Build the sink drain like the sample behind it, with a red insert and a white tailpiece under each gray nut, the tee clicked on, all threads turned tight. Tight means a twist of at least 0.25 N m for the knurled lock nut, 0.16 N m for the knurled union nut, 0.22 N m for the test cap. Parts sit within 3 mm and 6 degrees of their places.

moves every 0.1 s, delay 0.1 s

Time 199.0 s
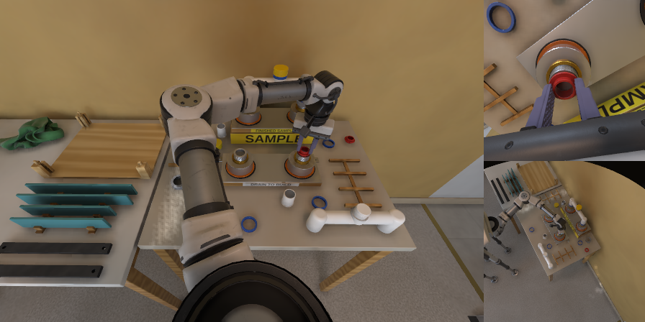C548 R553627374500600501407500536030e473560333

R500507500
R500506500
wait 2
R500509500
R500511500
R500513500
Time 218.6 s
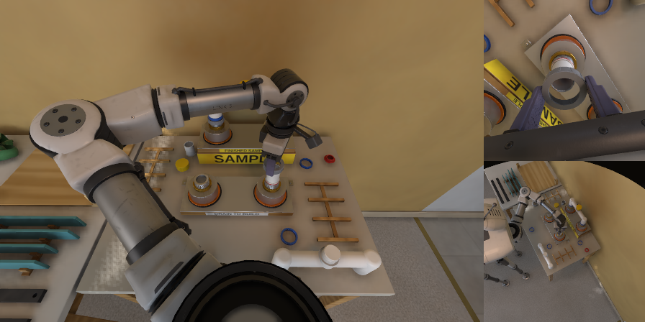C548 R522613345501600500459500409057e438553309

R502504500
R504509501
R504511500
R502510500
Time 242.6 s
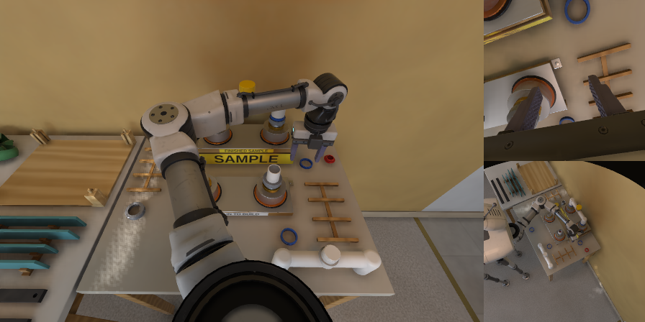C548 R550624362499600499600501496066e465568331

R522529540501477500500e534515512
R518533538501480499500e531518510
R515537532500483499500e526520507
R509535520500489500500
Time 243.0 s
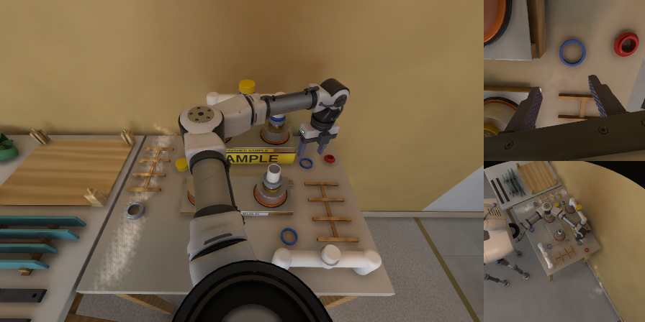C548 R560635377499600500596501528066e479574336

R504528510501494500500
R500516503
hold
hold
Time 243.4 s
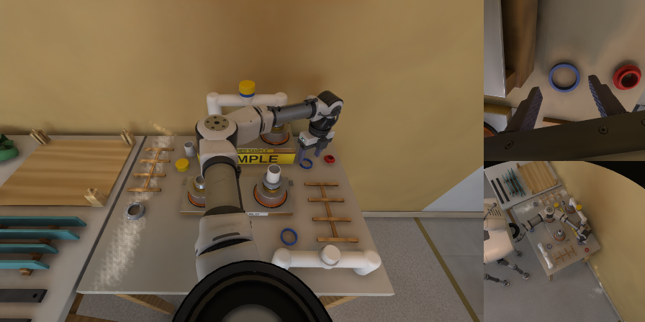C548 R563646383500600500592500539066e484580337

R500500500500500500500
R500502500
R500508500
R500514500
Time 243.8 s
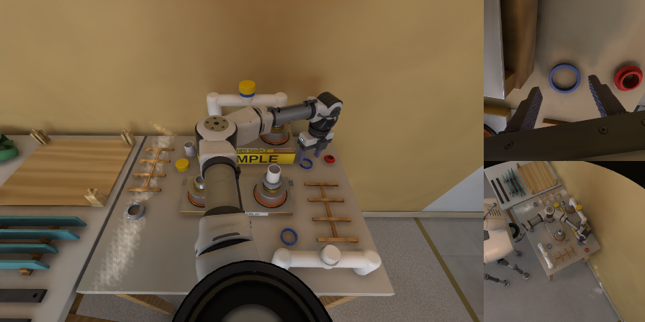C548 R563647383500600500592500539066e484580337

R500516500
R500515500
R500510500
R500505500
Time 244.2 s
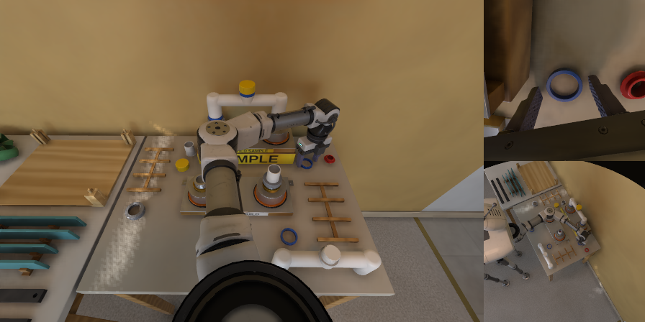C548 R562653383500600500592500539066e485584337

hold
hold
R500500500500500500479
hold
hold
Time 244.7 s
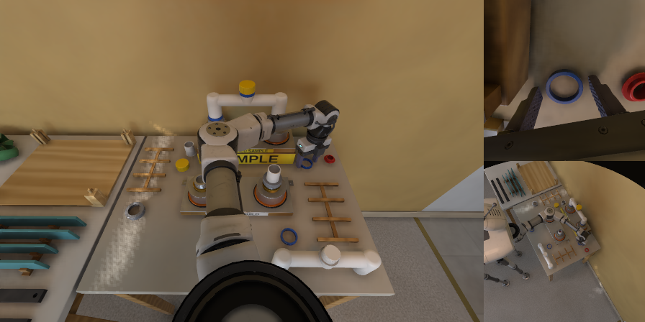C548 R563654383500600500592500539063e485585337

hold
hold
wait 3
R500487500e498489500
R499473498
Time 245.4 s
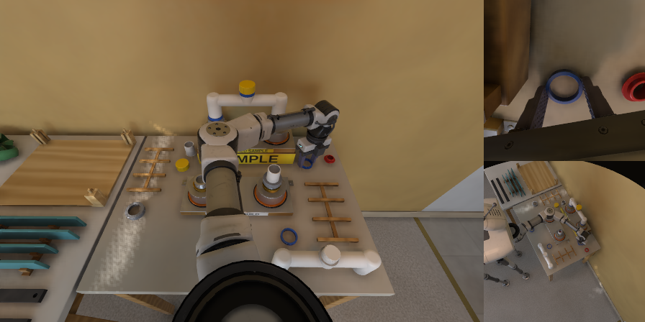C548 R563654383500600500592500539048e485585337

R498459492
R497454484
R495455474e484474496
R494461464
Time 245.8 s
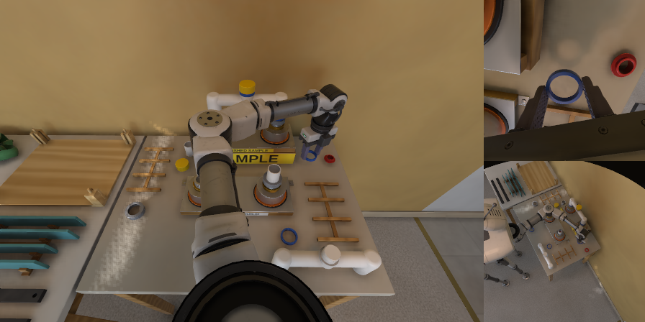C548 R562637378500600500592500539048e482577337

R491468457
R488472455
R482474456e472485489
R475473460500500500500e469484486
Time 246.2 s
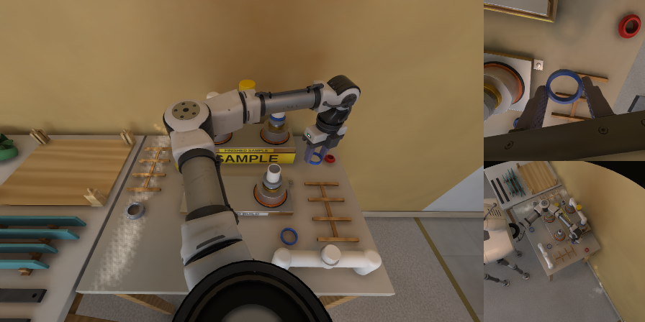C548 R557624361500600500592500539048e472568334

R467473467e464484482
R460474475e460488478
R454476484e458489474
R451479489e459494472
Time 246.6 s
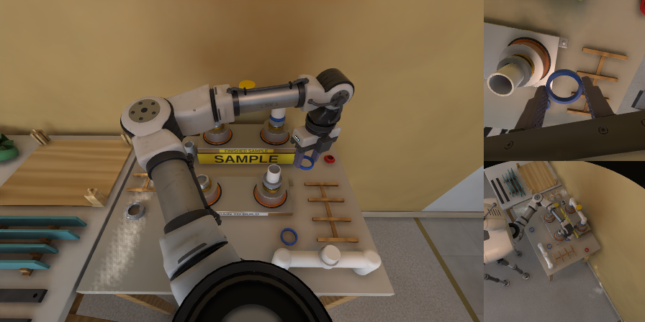C548 R543613348500600501592500539048e458563327

R452487493e460499471
R457497495e466502473
R472510497
R486517498
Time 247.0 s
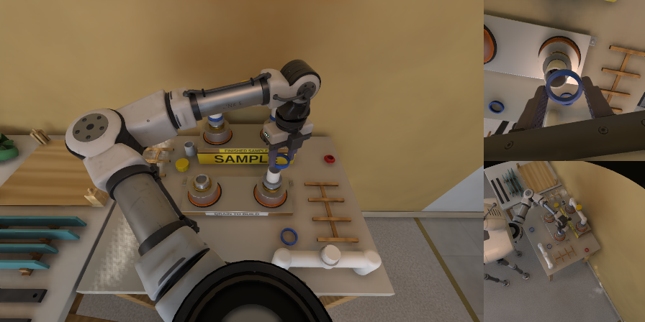C548 R525609346500600500592500539048e442561315

R496515499
R499508500
hold
hold
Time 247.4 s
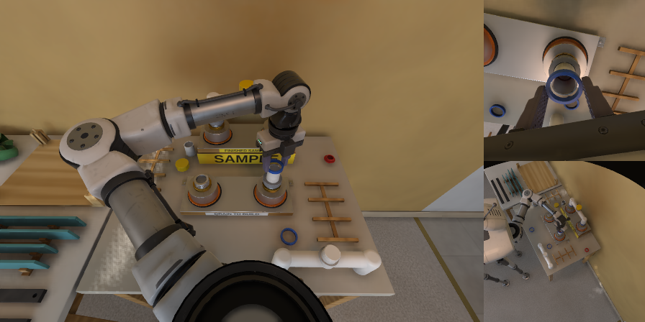C548 R523614345500600500592500539048e438564313

hold
R500501500
R500502500
R500503500
R500503500
R500502500
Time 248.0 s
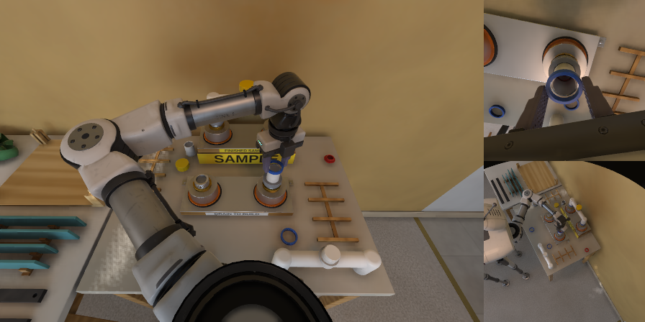C548 R523615345500600500592500539048e438565313

R500502500
R500502500
R500502500
hold
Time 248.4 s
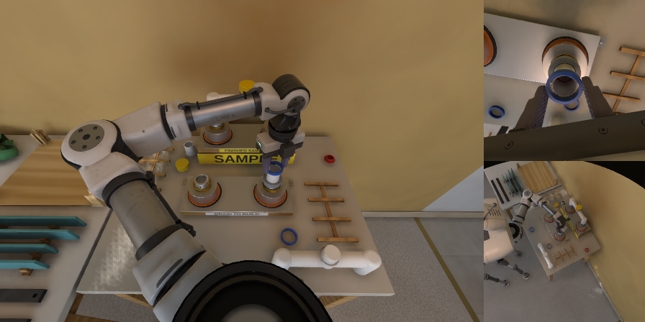C548 R523616345500600500592500539048e438566313

hold
hold
R500506500
R500512500
R501516500
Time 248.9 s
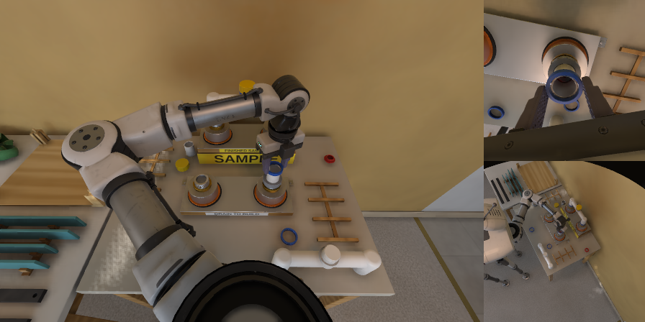C548 R523617345500600500592500539048e438566313

R501516500
R500515500
R500514500e499505500
R500510500e500501500
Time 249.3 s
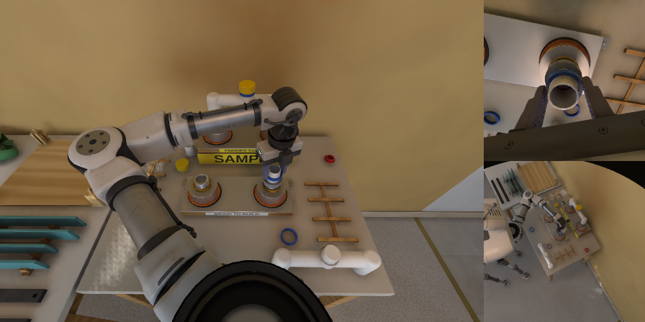C548 R523623345500600500592500539048e438570314

R500506500500500500511
hold
hold
hold
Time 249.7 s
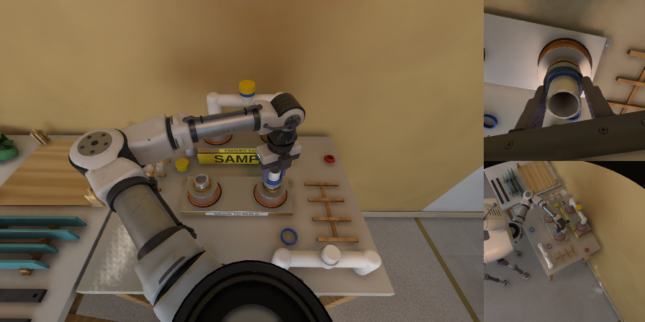C548 R523626345500600500592500539051e438570314

hold
hold
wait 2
R500487500
R501474500500500500480
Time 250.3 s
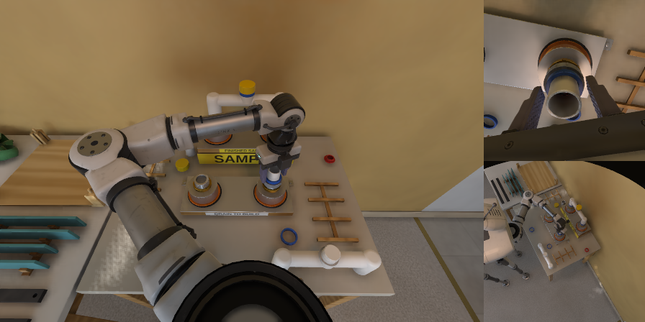C548 R523626345500600500592500539059e438570314

R503466502
R508467505e510482506
R521478515e521485516
R534492523e532492525
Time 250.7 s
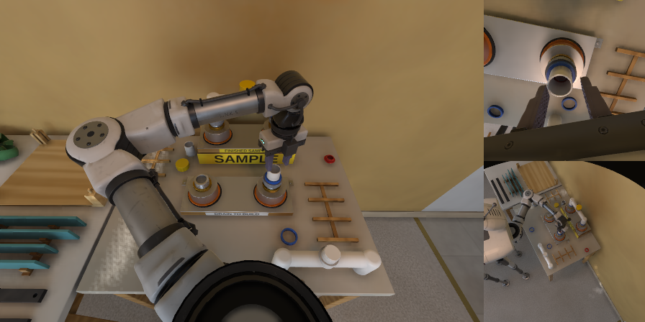C548 R527612348500600500592500539039e443564317

R542506528e541499530
R544514529
R544518530
R544520530
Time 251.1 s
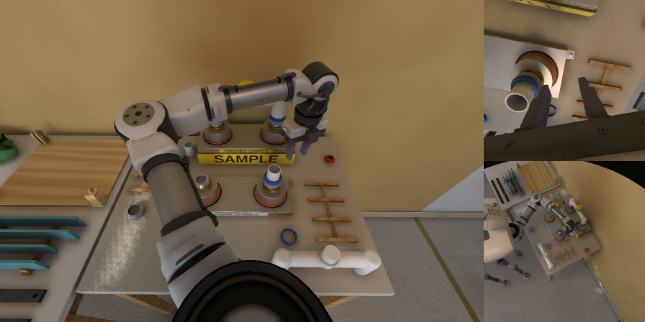C548 R542615358500600500592501539039e455564326

R544520530e546510521
R545521529500500500500e548508518
R544520529
R544521529
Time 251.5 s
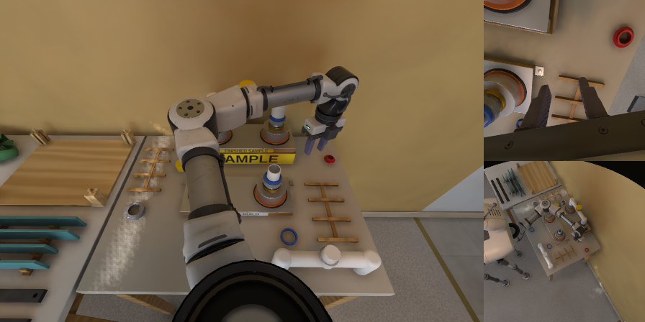C548 R560623370499600499592501539039e475568335

R543523530
R543525529
R540529527e552513503
R535533523
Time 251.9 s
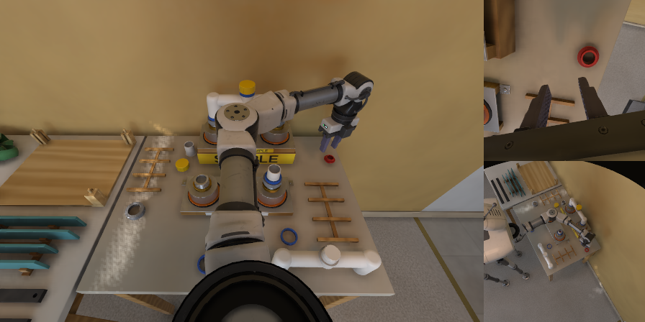C548 R578632382500600499592501539039e496573339

R523532516
R511528508
R502517503
hold
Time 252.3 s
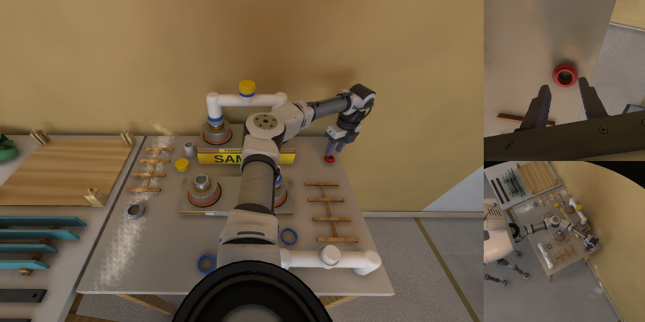C548 R587644387500600500592500539039e510580338

hold
hold
R500508501
R500515501
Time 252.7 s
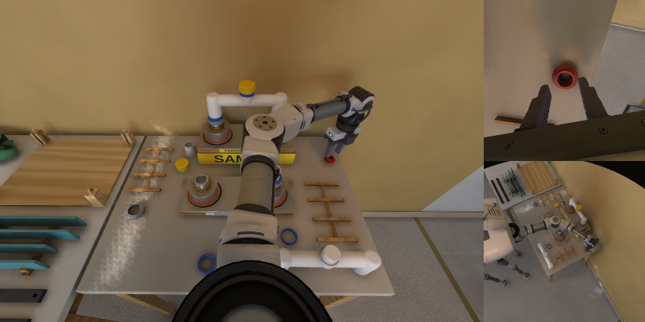C548 R586645387500600500592500539039e510580338

R501518501
R501515500
R500510500
R499506500
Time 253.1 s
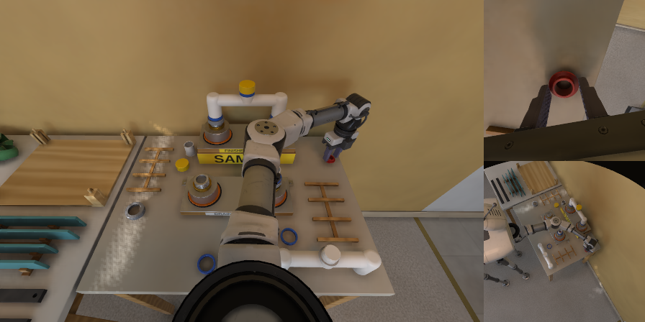C548 R587652388500600500592500539039e511585338

hold
hold
R500501500499500500486
hold
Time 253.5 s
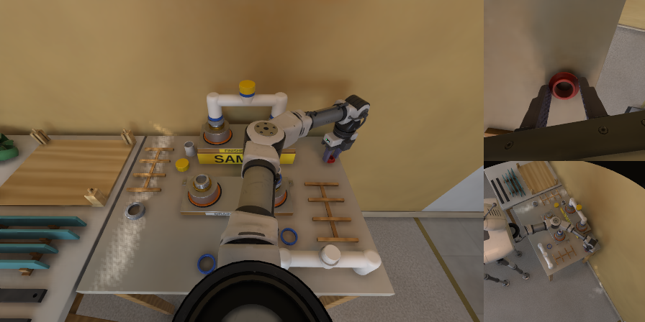C548 R587652388500600500592500539039e511585338

hold
hold
hold
hold
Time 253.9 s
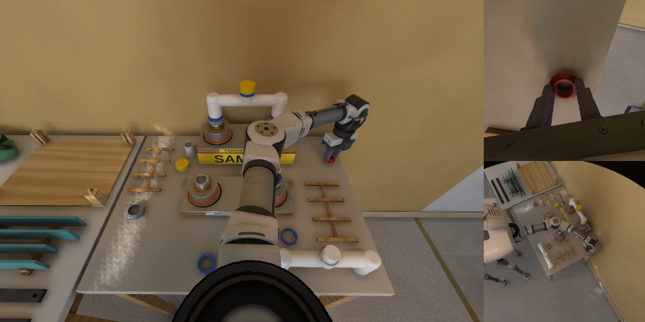C548 R587652388500600500592500539030e511585338

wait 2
R499488500e499491501
R499474500e497483501
R497457500e495475502
R495449499
R491445497
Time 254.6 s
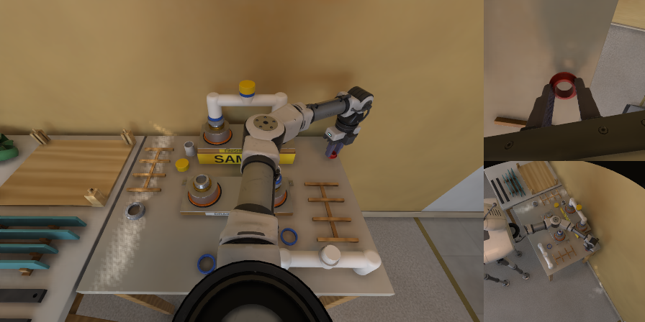C548 R586643388500600500592500539030e510579338

R485446495
R476451492e473474499
R468458489e464474497
R459469486500500500500e455482496
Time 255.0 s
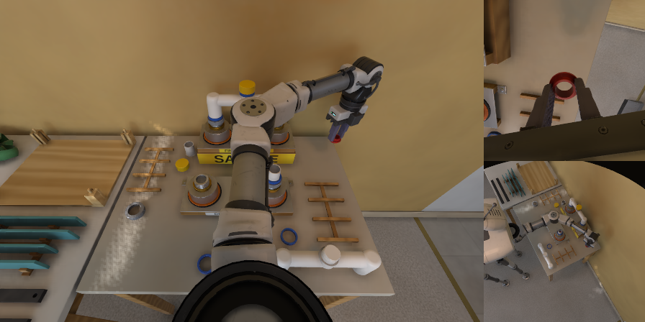C548 R580621385500600500592500539030e503569338

R452480483e449489494
R448490482e446494491
R447497481
R447500481
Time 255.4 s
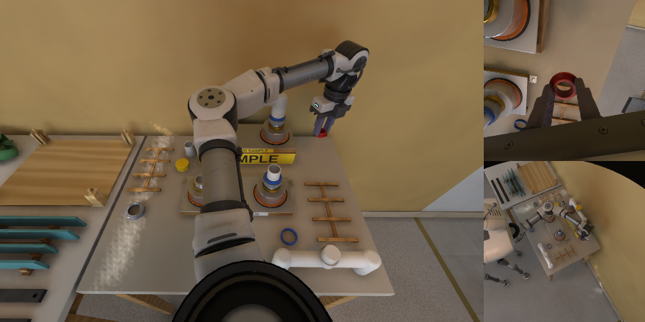C548 R562611379500600500592500539030e482563336

R447501481e448501481
R447501481e450500478
R447501481e451502475
R447501481e453502472
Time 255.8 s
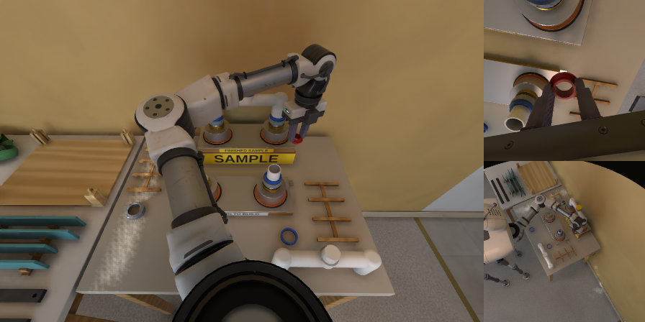C548 R540611371500600500592500539030e460563328

R447500481e455502469
R447500481e458503467
R447500481e459504464
R447500481e461504461
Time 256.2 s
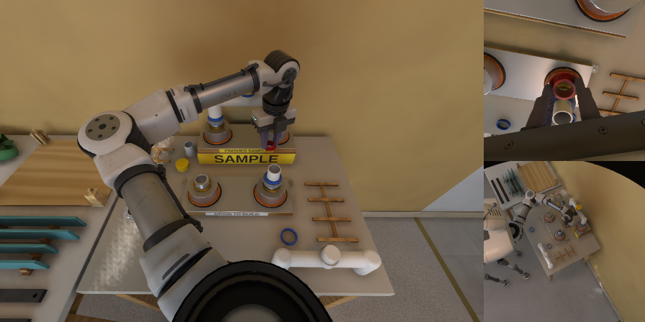C548 R518611364500600500592500539030e441564316

R447500481e464504459
R447501481e467507458
R447501481e470506456
R447503481e473507455
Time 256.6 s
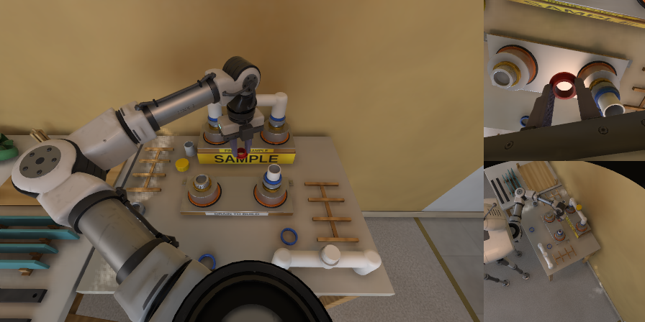C548 R496612356500600500592500539030e426566299

R449508481e476511455
R453517483e481514459
R460525485e484516462
R474528491
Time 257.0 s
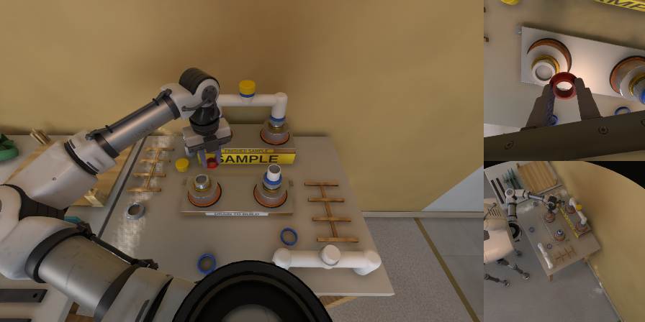C548 R475615348500600500592500539030e416571281

R487526496
R497518499
R499508500
R500502500
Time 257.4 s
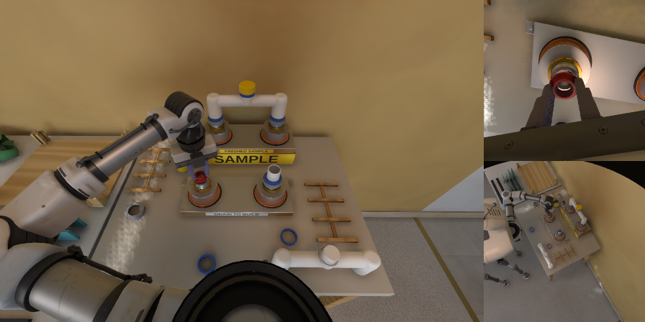C548 R468626346500600499592500539030e414577274

hold
hold
R501501501
R501502501
R500503501
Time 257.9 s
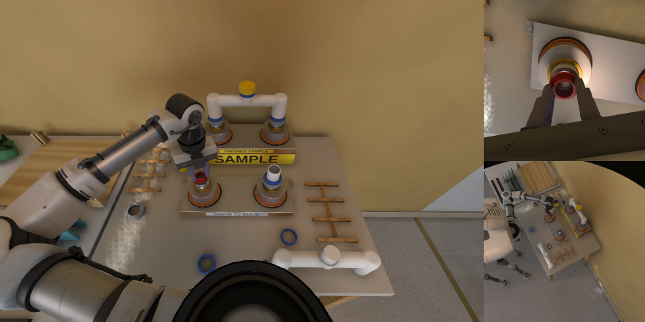C548 R468626346500600499592500539030e414577274

R500503501
R500502500
R500502500
R500502500
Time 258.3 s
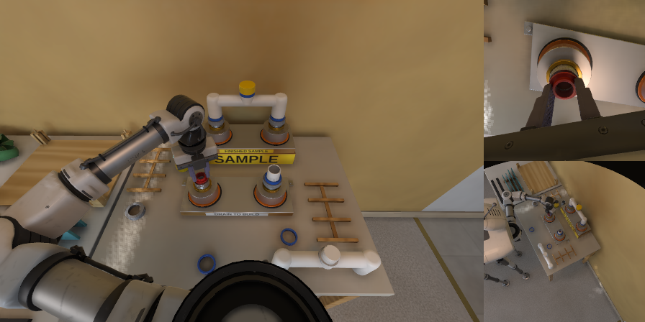C548 R468628346500600499592500539030e414578274

R500502500
R500504500
R500505500
R500506500
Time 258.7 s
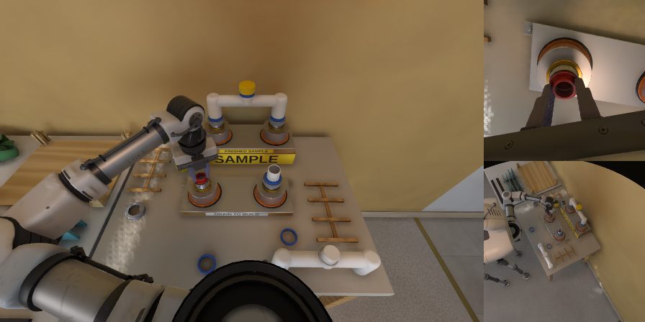C548 R468628346500600500592500539030e414578275

R500507500
hold
hold
R500508500500500500500
R500510500
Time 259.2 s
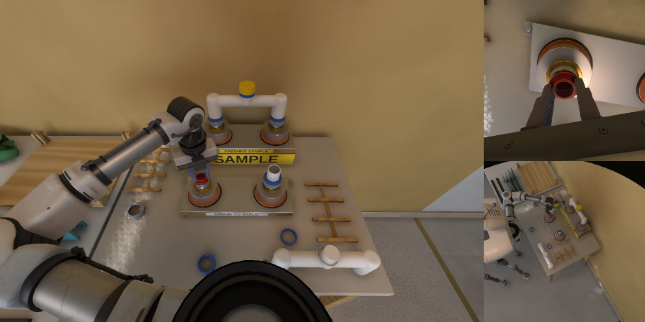C548 R468628346500600500592500539030e414579275

R500512500
R500513500
R500516500
R500516500
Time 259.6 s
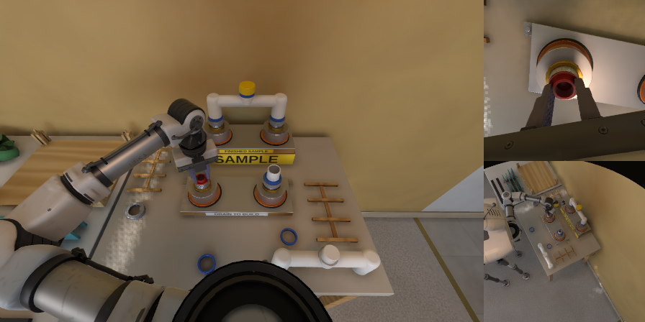C548 R468630347500600501592500539030e414580275

R500516500
hold
hold
R500512500e499501498
R500508500
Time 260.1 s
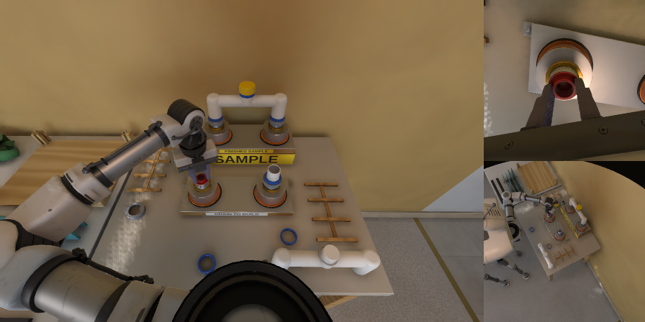C548 R468630347500600501592500539030e414580275

R500503500
R500499500
R500498500
hold
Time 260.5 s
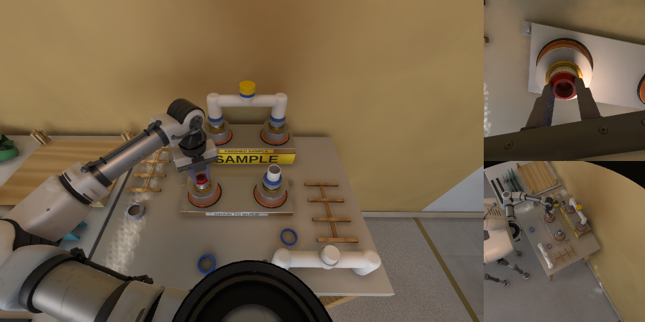C548 R468629346500600500592500539030e414579274

hold
R500499500
R500500500500500500514
hold
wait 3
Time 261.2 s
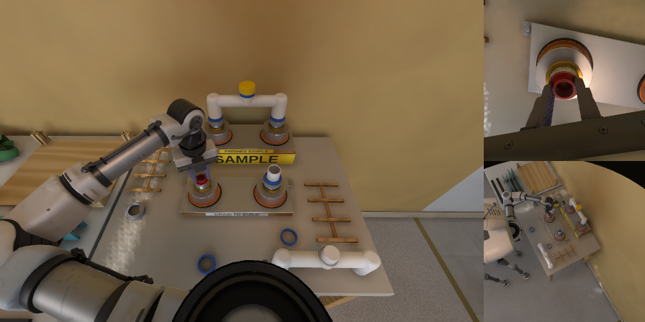C548 R468630346500600500592500539038e414579274

hold
hold
R500500500
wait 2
R498489502500498500512
R495479506500495500500
R484480518500490500500
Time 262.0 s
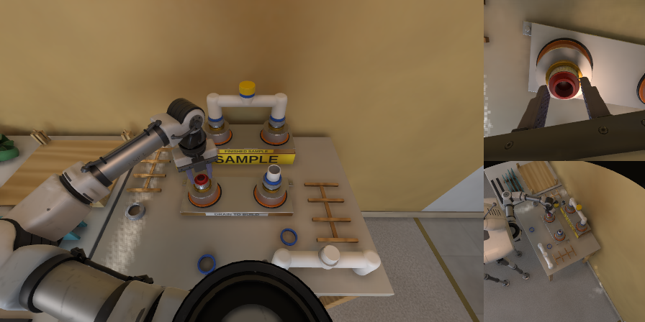C548 R468628346500600500592500539044e414578274

R473488530500484500500e504489511
R466497540500477500500
R466503544500473500500
R471507549500470500500
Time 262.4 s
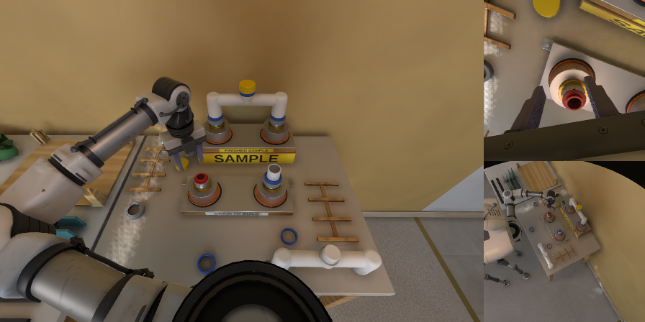C548 R457621360500600500578500562056e416573281

R476508553500469501500e516498536
R484509556500469501500e521497541
R491510556500471501500
R496516554500474501500
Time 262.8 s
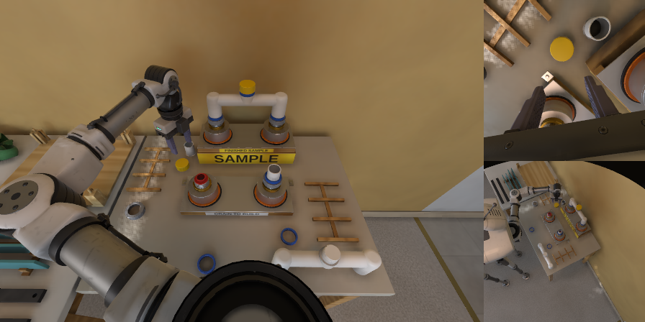C548 R448624379500600499550500587056e421573292

R498522548501478501500
R499527532501485501500
R500526515501491501500e510509513
R500517505
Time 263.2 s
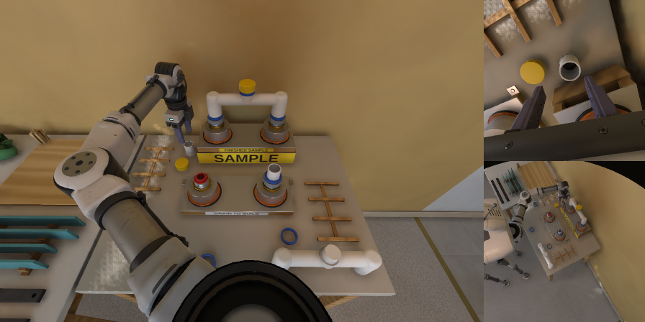C548 R447631397500600499521501598056e432577308

hold
hold
hold
R500513501
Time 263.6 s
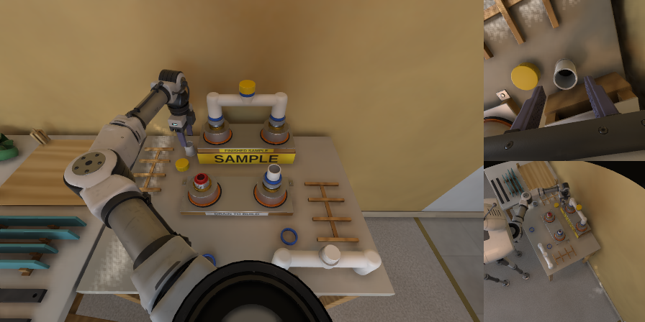C548 R447636399500600500518500598056e433579309

R500525502
R500530501
R500525501
R500516500
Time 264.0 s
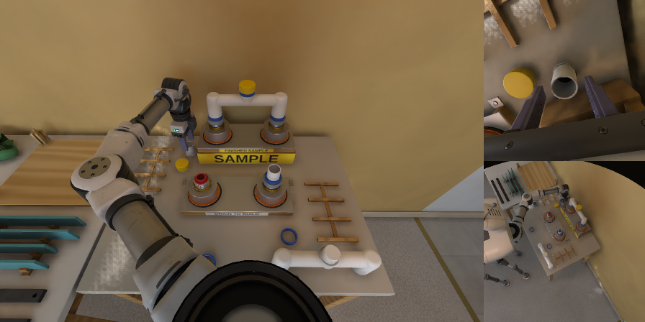C548 R447644399500600500518500598056e434583309

R501508500
R500502500
hold
R500500500500500499477
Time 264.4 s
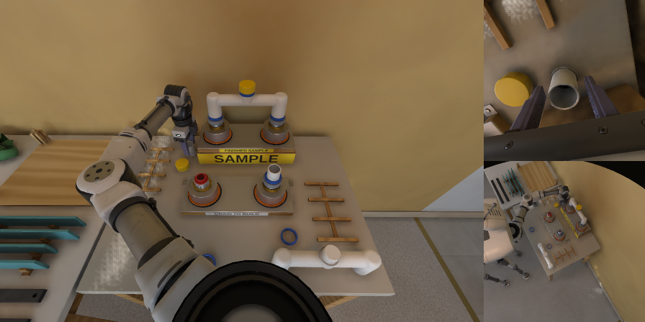C548 R447648399500600500518500598056e434586309

hold
hold
hold
hold
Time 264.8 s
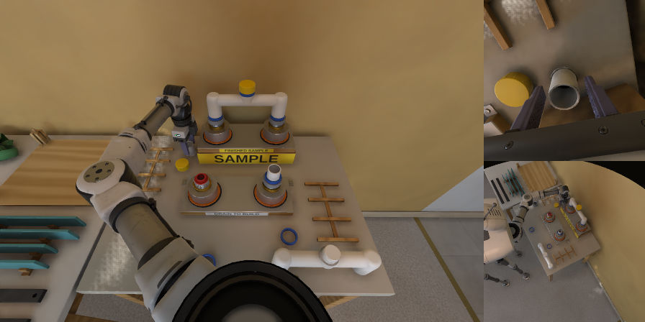C548 R447648399500600500518500598056e434586309

hold
hold
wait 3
R500487499500498501500
R500473498500494501500e497484498
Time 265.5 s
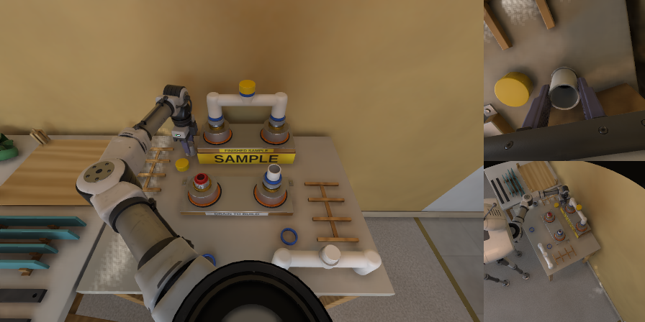C548 R447648399500600500518500598037e434586309

R502459493500485500500e494478496
R505454486500476500500e489477490
R510455476500468500500e485478482
R514461467500463500500e482480476
